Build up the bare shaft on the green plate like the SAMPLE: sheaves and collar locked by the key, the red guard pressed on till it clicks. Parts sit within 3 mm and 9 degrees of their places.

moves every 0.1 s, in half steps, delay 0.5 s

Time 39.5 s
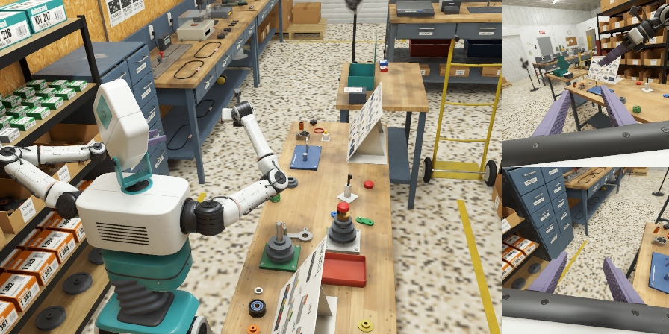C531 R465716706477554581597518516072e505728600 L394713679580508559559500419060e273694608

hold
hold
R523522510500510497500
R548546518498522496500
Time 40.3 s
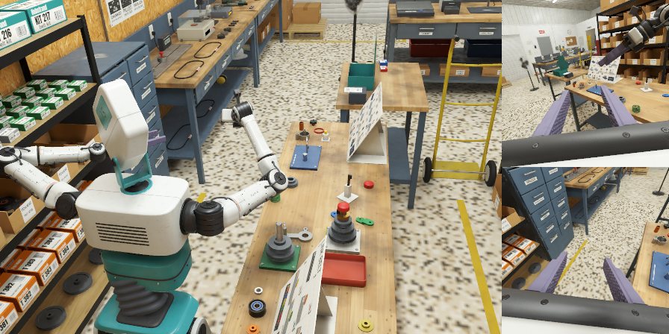C531 R465716707477554581597518515072e505728600 L394713680580509559559500419060e273694609

R594596512497546492500
R592598502494548492500
R589598491493548493500
R585600482494548495500e495506503
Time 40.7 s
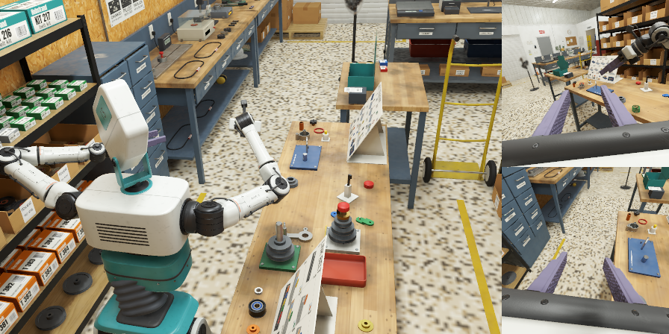C531 R484735714505556582598514485072e506734598 L394713680580509559559500419060e273694609

R581604473494548495500e502480507
R577600467493548493500e494476513
R568596475493540496500e481484521
R556588488496528499500e476488524
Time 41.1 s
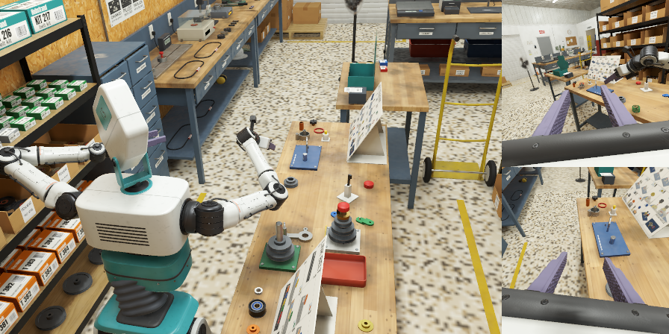C531 R505757714536559572587507451072e504741598 L394713680580509559559500419060e273694609

R541568502497516500500e474490523
R528546511e477498520
R513524509e489502506
Re499500501
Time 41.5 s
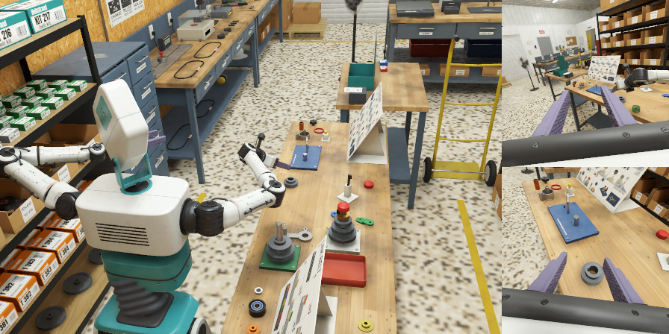C531 R522779709560560553566501425072e502738601 L394713680580509559559500419060e273694609

hold
hold
hold
hold
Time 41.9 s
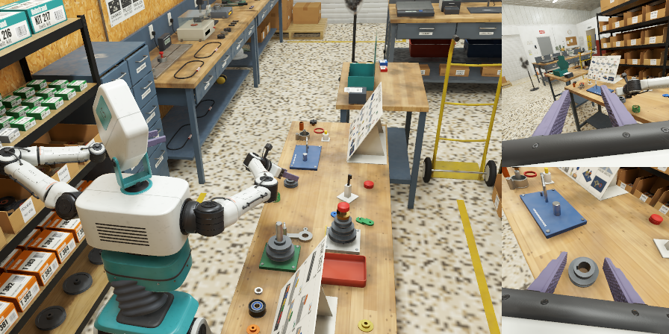C531 R529790710564560548560500420072e497737605 L394714680580509559559500419060e273694609

hold
R499500501
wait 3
R500510500
R503518500e497502500
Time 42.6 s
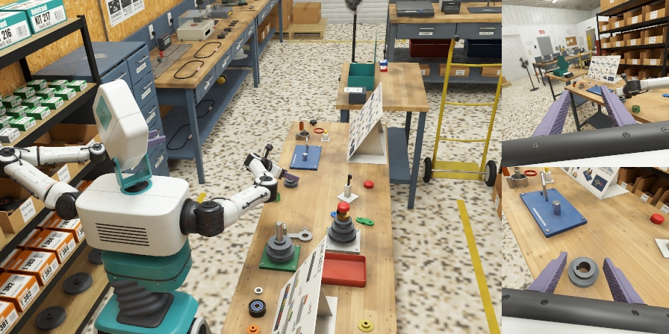C531 R529790710564560548560500420072e497737605 L394713680580509559559500419060e273694609

R503518500e497498500
R501512499e499496501
Re500498500
R500502500
R500500500501500499462
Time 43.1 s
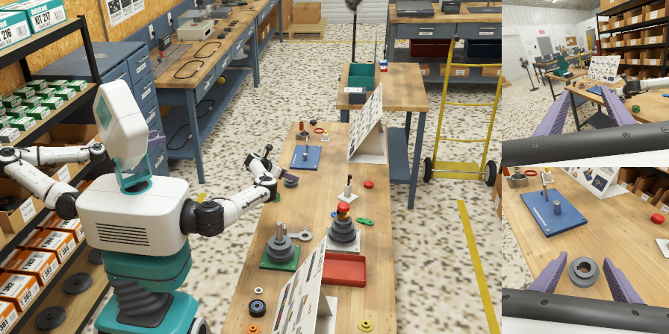C531 R528791710564560548560500420072e497737605 L394713680580509559559500419060e273694609

hold
R501500499500500500500
hold
hold
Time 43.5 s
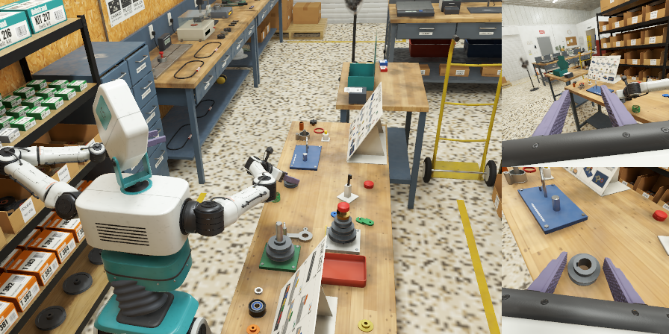C531 R529794710564560548560500420072e497737605 L394713680580509559559500419060e273694609

hold
R500498500
R500484500
R499468501
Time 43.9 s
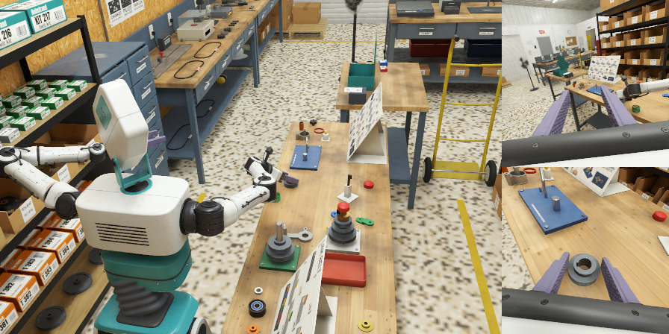C531 R529794710564560548560500420043e497737605 L394713680580509559559500419060e273694609

R500458503
R500464500
R500480500
R500492500
hold
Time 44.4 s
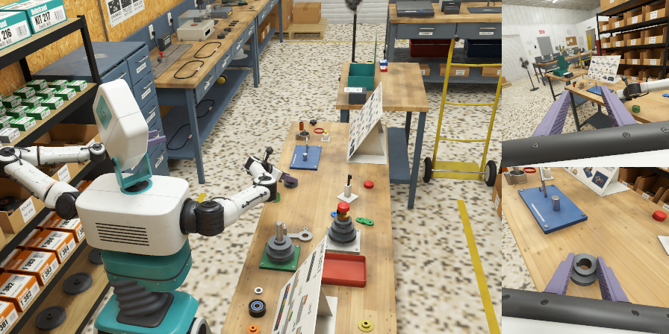C531 R529792710564560548560500420043e498735605 L394714680580509559559500419060e273694609

hold
R505474497500492500500
R511448497500484500500
R518422495501478499500
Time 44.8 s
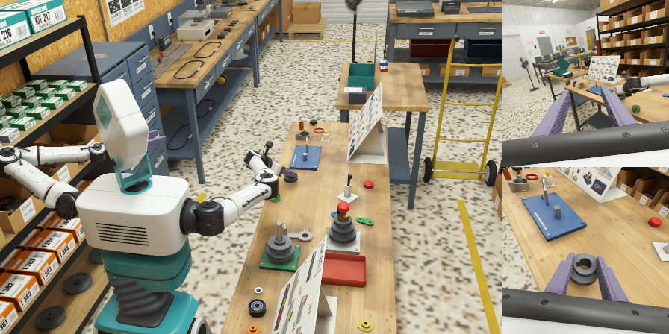C531 R529786710564560548560500420043e499733605 L394713680580509559559500419060e273694609

R519408493501474499500
R522400493500470500500
R522396493500468500500
R521402492500470500500e536456457 Le500500500
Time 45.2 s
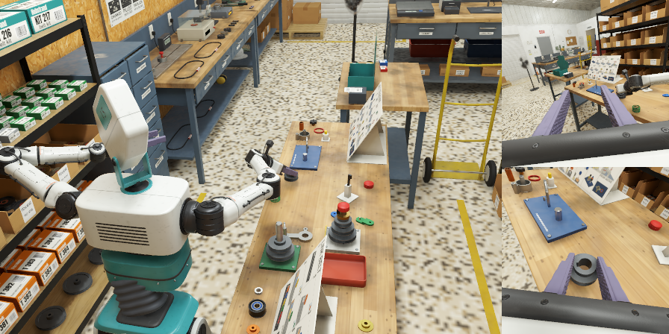C531 R530781710561560552565500424043e503731601 L394714680580509559559500419060e273694609

R519412493501474499500
R515432495501480499500
R510454495501488499500
R504476498500494500500
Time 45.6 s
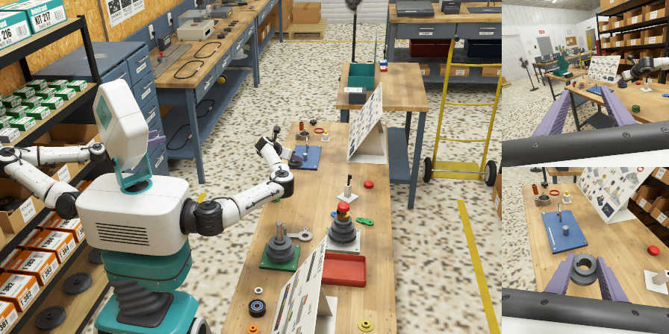C531 R535760708548560564580500440043e514722591 L394713680580509559559500419060e273694609

R500490500
hold
hold
B499500500
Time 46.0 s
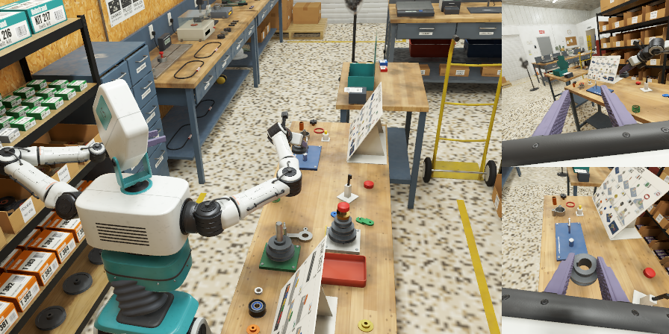C531 R538746707538560571588500453043e518717585 L394713680580509559559500419060e273694609

B493500500
B484500500
B475500500
B467500500
B459500500
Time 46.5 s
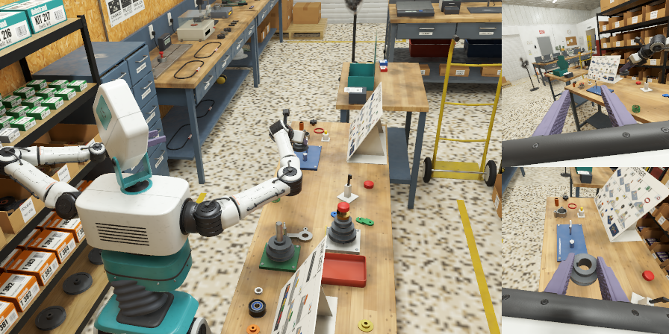C531 R538745707537560571589500454043e518716585 L394714680580509559559500419060e273694609

B453500500
B447500500
B442500500
B438500500
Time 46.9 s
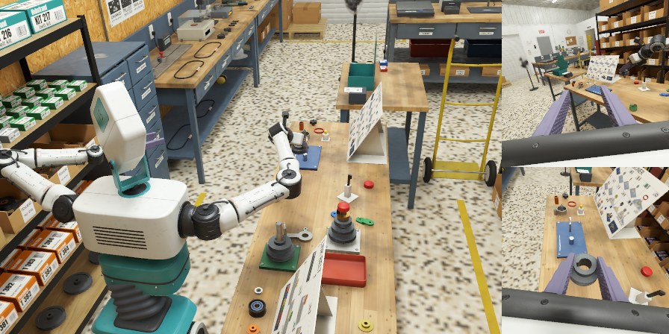C531 R537745701537560571589500454043e517716579 L393714674580509559559500419060e271694603

B435500500
B432500500
B431500500
B431500500
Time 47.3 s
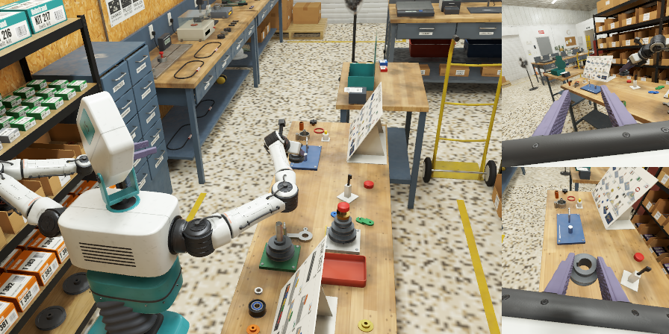C531 R531745678537560571589500454043e510716553 L387714651580509559559500419060e265694576

B432500500
B434500500
B437500500
B441500500
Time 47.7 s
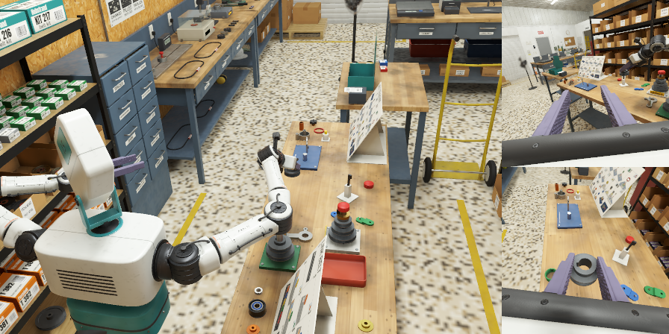C531 R524745649537560571589500454043e503716524 L380714622580509559559500419060e258694547

B445500501
B451500501
B458500500
B465500499
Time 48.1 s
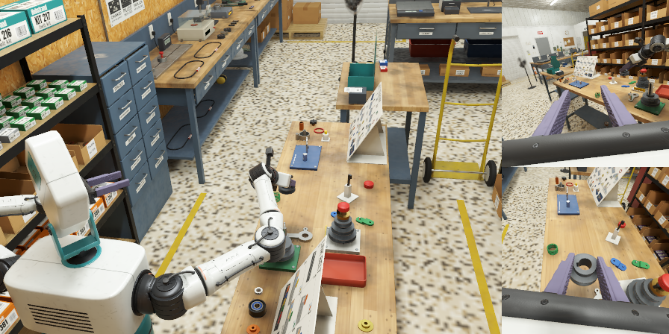C531 R518745624537560571589500454043e498716502 L374713597580509559559500419060e252694526

B472500500
B481500500
B489500500
R500500503
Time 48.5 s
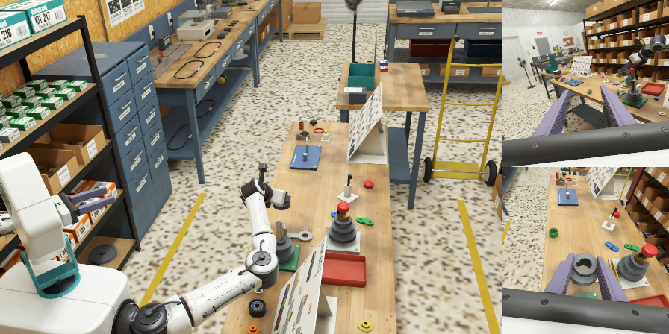C531 R511744598537560571589500454043e491716474 L367713570580509559559500419060e245694497

hold
hold
hold
hold
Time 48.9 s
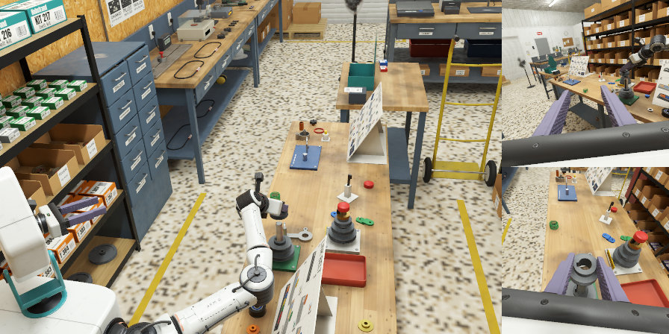C531 R509744587537560571589500454043e489716465 L364713560580509559559500419060e243694488

R498508493
R497518489
R498522490
R498520496
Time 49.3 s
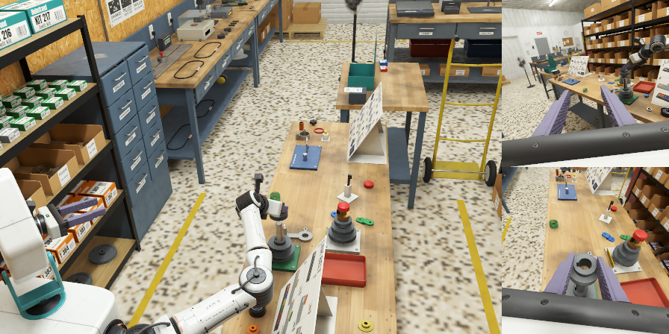C531 R509745587537560571589500454043e489716465 L364714560580509559559500419060e243694488

R499514499
hold
hold
hold
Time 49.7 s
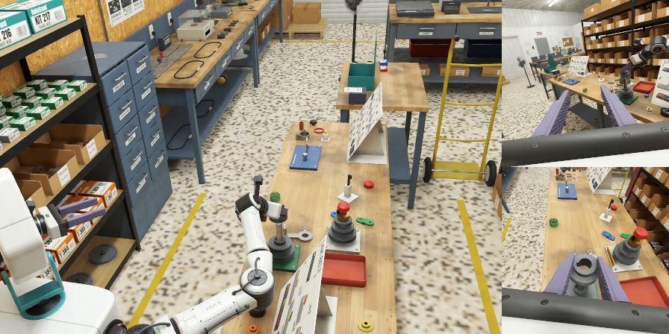C531 R509747586537560571589500454043e490717463 L364714560580509559559500419060e243694488

hold
hold
R501496499
hold
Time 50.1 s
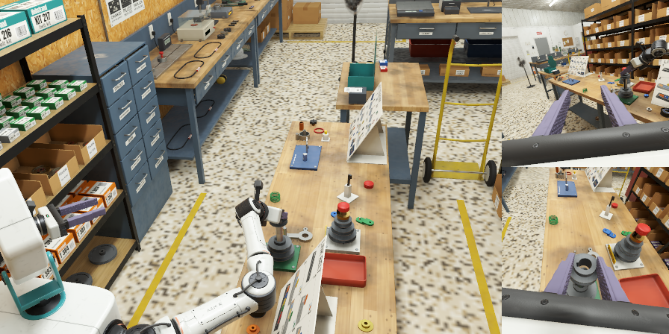C531 R508750585537560571589500454043e490718463 L364714560580509559559500419060e243694488

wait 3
R500500500
R500504503503500500500
R499506501
R500506500
R499506499
R499506499
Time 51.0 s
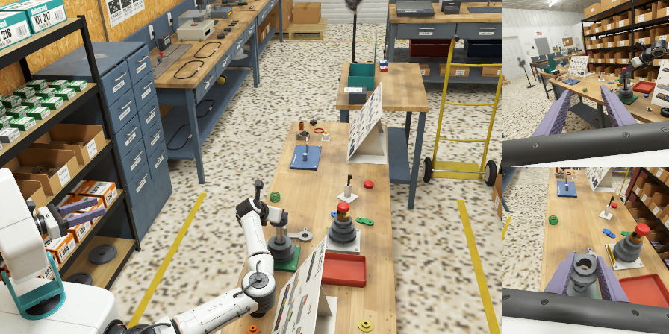C531 R509750585537560571589500454043e490718463 L364713560580509559559500419060e243694488

R499506499
R501506499
R501506499
R500502500500500500500
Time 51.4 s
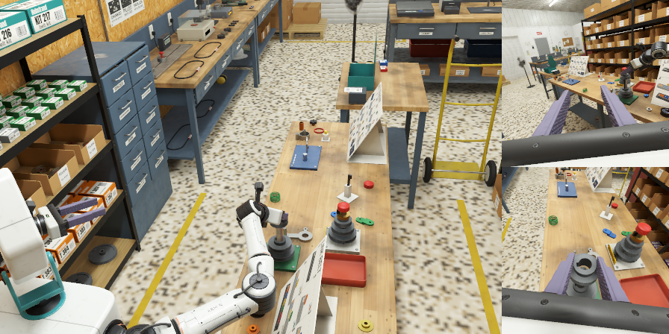C531 R509752585537559572589500454043e490719463 L364713560580509559559500419060e243694488

hold
hold
hold
R499518499
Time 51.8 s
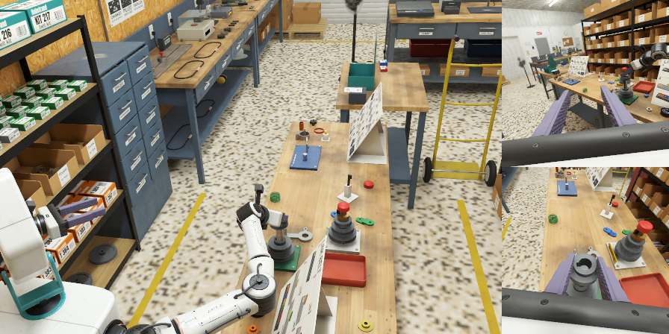C531 R509754585537559572589500454043e490720462 L364713560580509559559500419060e243694488

R499540499
R501552499
R500550500
R499544499
R499536499
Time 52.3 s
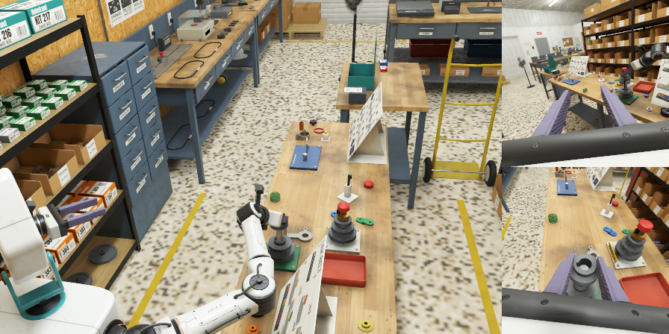C531 R509754585537560572589501454043e490721462 L364713560580509559559500419060e243694488

R499524499
R499514499
hold
R500500500500500500517
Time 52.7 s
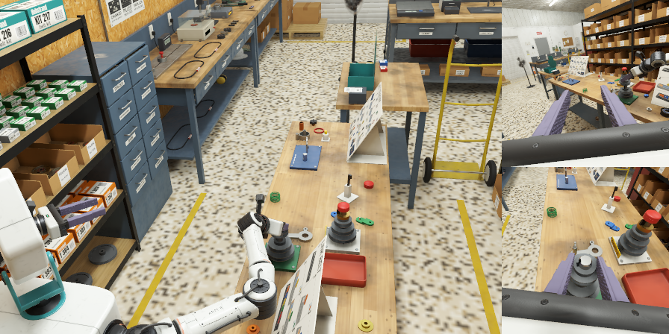C531 R509766585537560572589501454043e490725462 L364714560580509559559500419060e243694488

hold
hold
hold
hold
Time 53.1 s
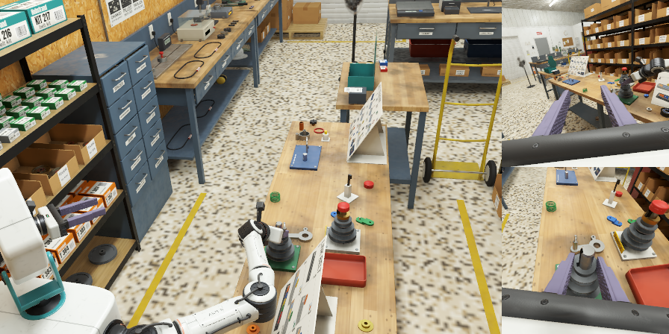C531 R509771585537559572589501454043e490727462 L364713560580509559559500419060e243694488

hold
hold
hold
hold
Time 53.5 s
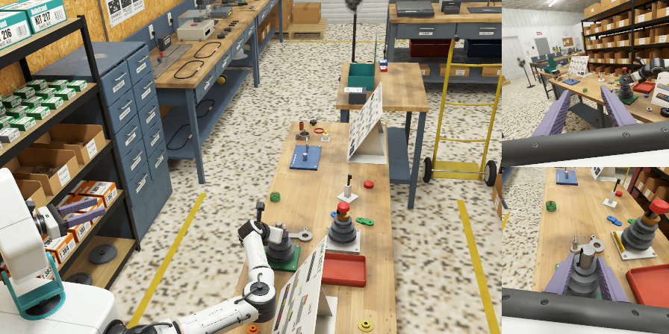C531 R509771585537560571589500454047e490727462 L364713559580509559559500419060e243694488

hold
R501502499
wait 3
R492476485
R483448468
R478424456e522464463
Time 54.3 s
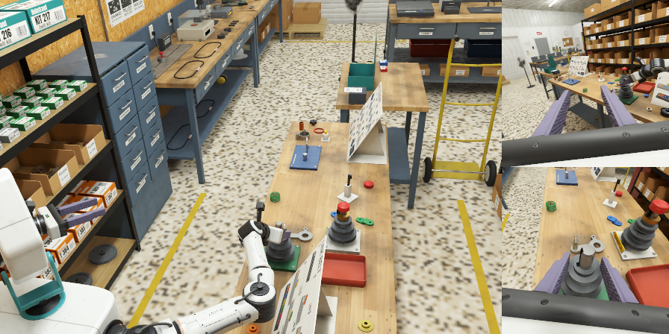C531 R509771585537560572589501454060e490727462 L364713559580509559559500419060e243694488

R477414450500500500505
R483402450
R489392450499498501510
R491386450
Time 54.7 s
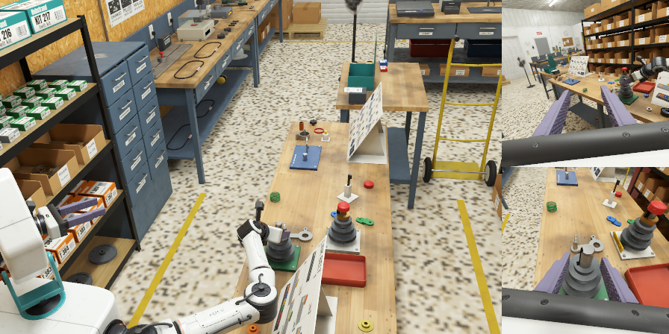C531 R508767583537559572589500454060e491727461 L364714560580509559559500419060e243694488

R493386448500498500514
R493392435500498500500
R494404420500496500500
R494430401500496500500e514484430
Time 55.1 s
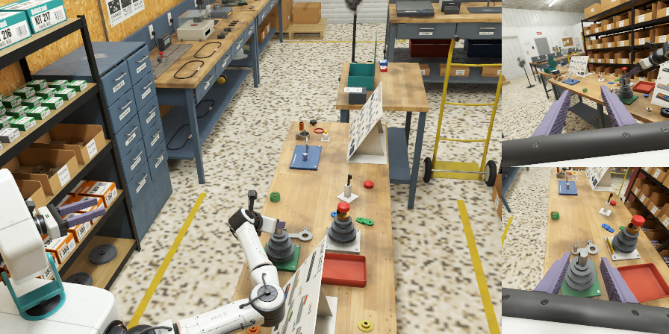C531 R503744571536559572589501455060e496717450 L364713560580509559559500419060e243694488

R495454386500496500500e515496411
R499478378500494500500
R503494374499494499503
R508500373500494500500
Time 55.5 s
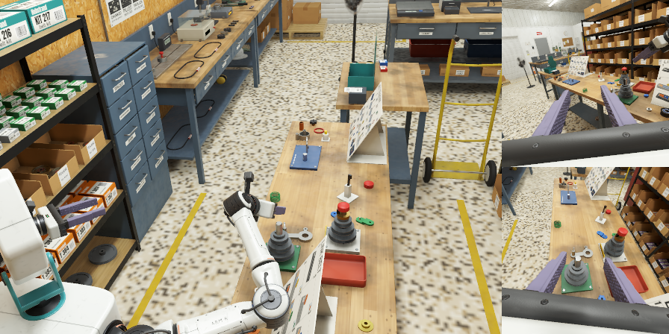C531 R502723559535558573590501456074e498713445 L364714560580509559559500419060e243694488

R513502375500494500500
R518502374499494501500
R524500374499494501500e463550392
R528500375500492500500
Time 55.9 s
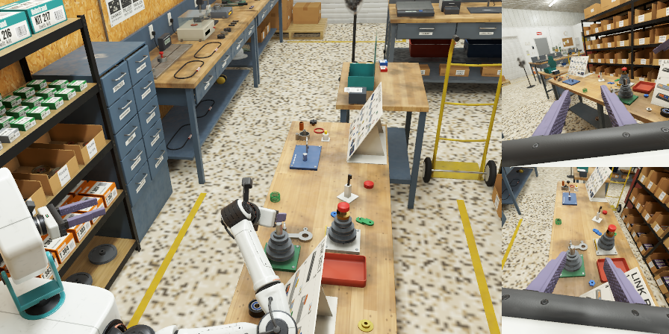C531 R501714530533557575592500460074e501714419 L364713559580509559559500419060e243694488

R533502379500492500500
R537500380500494500500e448548427
R541500379500494500500e452550446
R545500380500494500500e457544459
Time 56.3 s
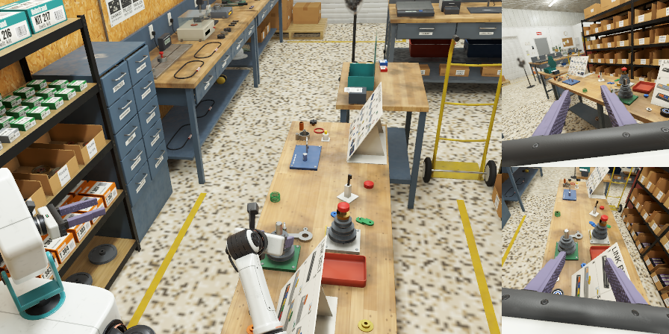C531 R505714506530557577593500463077e497720398 L364713559580509559559500419060e243694488

R548500382500494500500e464534468
R554500385500494500500e475522480
R562500389500494500500e485514490
R570502394500494500500
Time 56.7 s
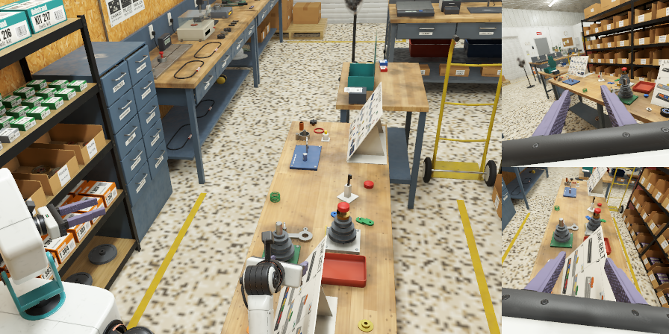C531 R513714476526555579595500468077e484734376 L364713559580509559559500419060e243694488

R573510399500494500500
R570538412500494500500
R564570428500496500500
R554598446501498499500e481536497
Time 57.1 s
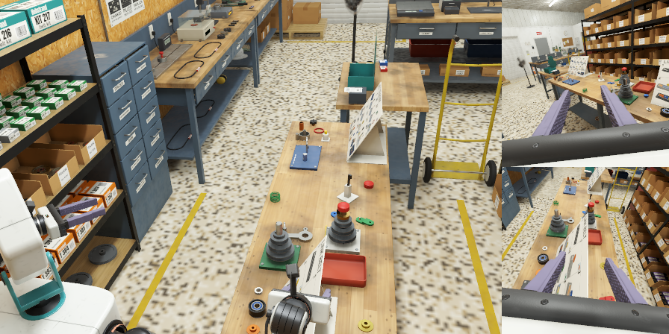C531 R525714451523555581596500473077e477740371 L364713559580509559559500419060e243694488

R540614461e477548498
R530620473500500500500e474548499
R523622477e475546501
R520624480499500499500e475544504
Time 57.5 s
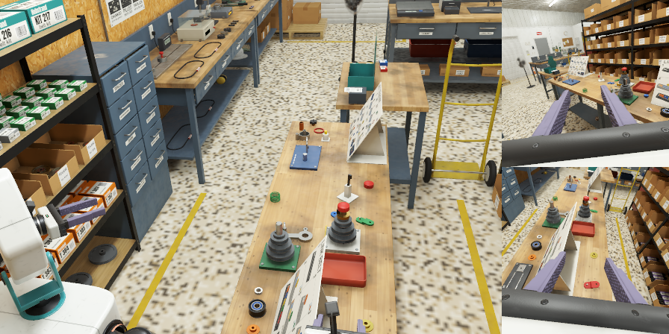C531 R540723432518554582598500478077e476740370 L364713559580509559559500419060e243694488

R517626483e481540507
R516624485e485538511
R518622486499500501500e491532516
R517614499e498528520
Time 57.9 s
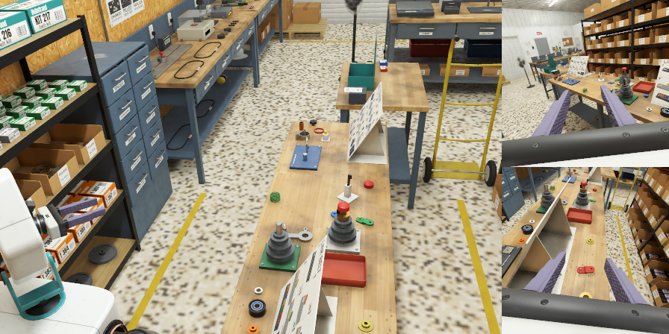C531 R546745426517553583598500479077e472749370 L364713559580509559559500419060e243694488

R516602512e501526523
R510576522499500499500e501522523
R507550525e501516517
R504526517
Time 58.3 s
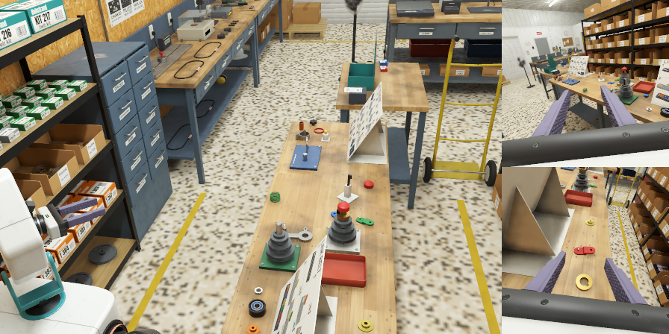C531 R551776422517553583598500480077e467760372 L364713559580509559559500419060e243694488

hold
hold
hold
hold
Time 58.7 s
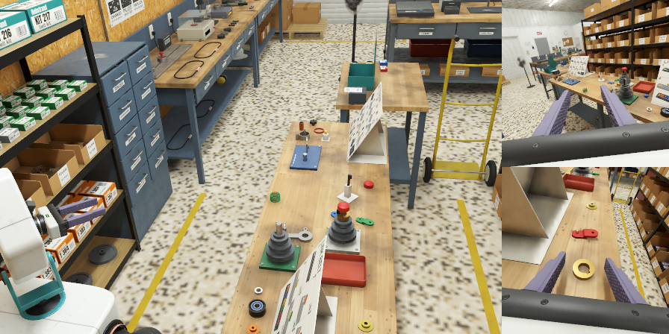C531 R553792425517553583598500481077e468764376 L364713560580509559559500419060e243694488

hold
R500508500
R500516500501500501500
R500518500
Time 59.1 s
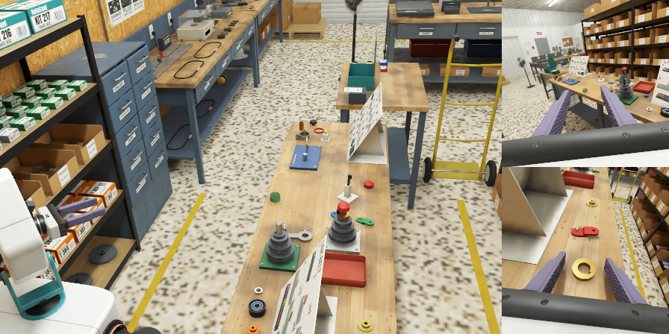C531 R554795427517553583598500480077e468765377 L364713559580509559559500419060e243694488

R500512500
R500506500
hold
hold
R500500500500500500461
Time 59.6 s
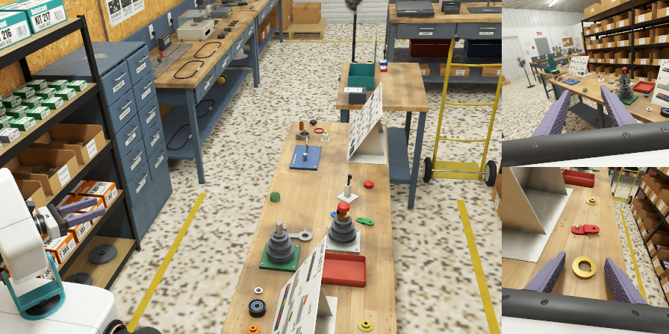C531 R554797427517553583598500480077e468765378 L364713559580509559559500419060e243694488

hold
hold
hold
hold
hold
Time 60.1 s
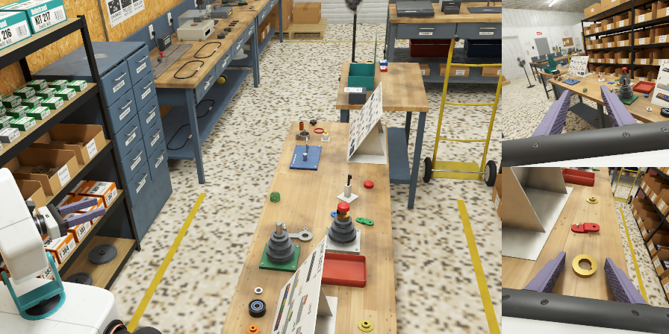C531 R554798427517553583598500480077e468766378 L364713559580509559559500419060e243694488

R500498500
R500484500
R500468500
R500464500
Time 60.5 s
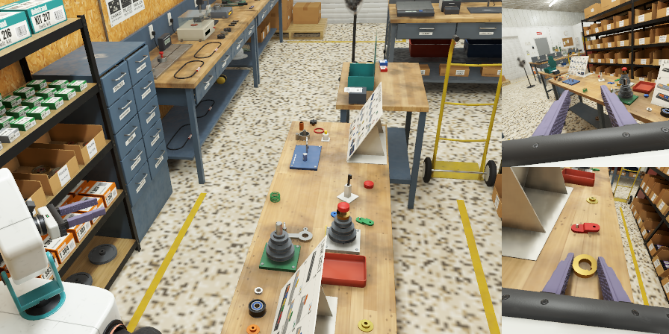C531 R554798427517553583598500480046e468766378 L364713559580509559559500419060e243694488

R500470500
R500482500
hold
hold
hold
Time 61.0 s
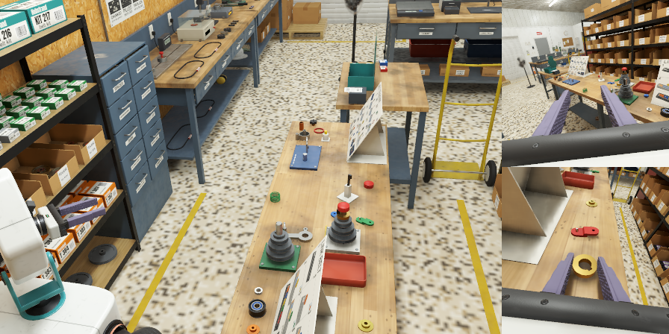C531 R554793426517553583598500480046e468764377 L364713559580509559559500419060e243694488

R502474515e504500504
R502444534e509496505
R501420549e514486502
R503406559e523478502
R505396563e532472507
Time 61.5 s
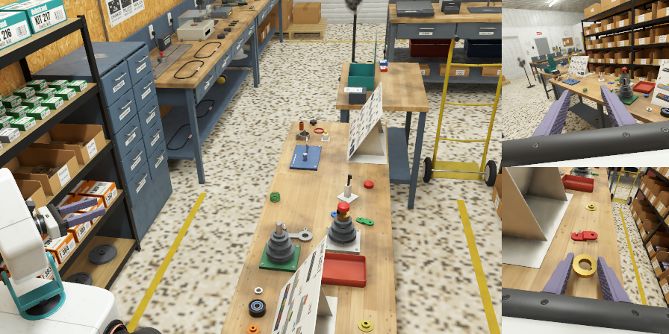C531 R554791427517553583598500480046e468763376 L364713559580509559559500419060e243694488

R504394565e536466511
R504394565e539462516
R504394565e542456519
R504394568e544452523
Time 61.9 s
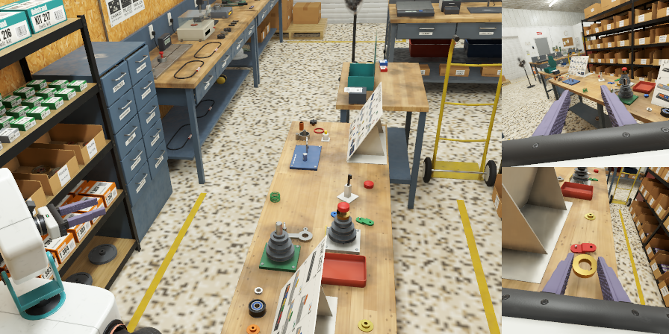C531 R554780433517553583598500480046e470762377 L364713560580509559559500419060e243694488

R503396569e544450529
R501400574e544446534
R500404578e542446540
R496412585
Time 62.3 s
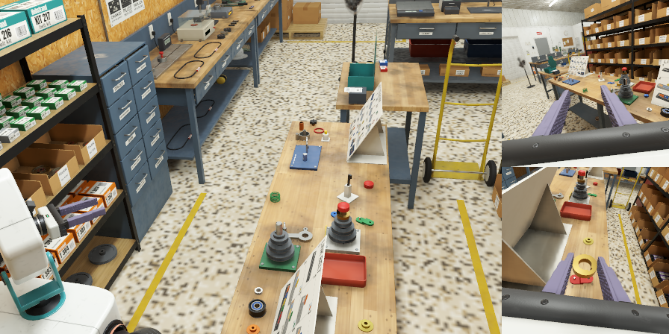C531 R555754449517553583598500480046e480752380 L364713560580509559559500419060e243694488

R491422594
R485444604
R480464613
R474482616501502499500
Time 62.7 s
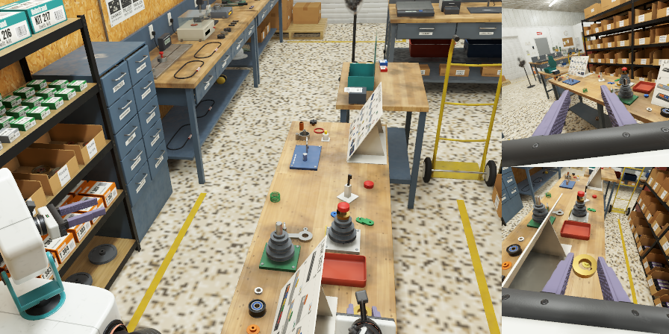C531 R555734463516553583598500480046e488743385 L364713559580509559559500419060e243694488

R469494617
R463500617
R459500616
R453500613
